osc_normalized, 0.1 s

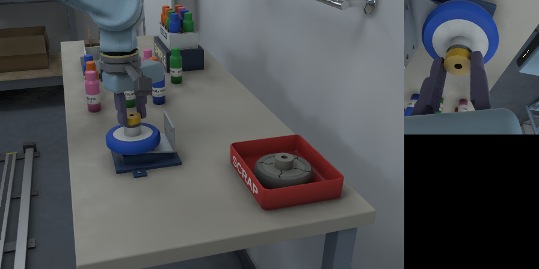R 467 -23 94, 0 0 -100, -89 -45 0, 30. Camera 387 -813 435, 24 87 -43, 96 -27 0

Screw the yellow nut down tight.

[0.000, 0.012, 0.000, 0.000, 0.001, -0.288, 1.00]
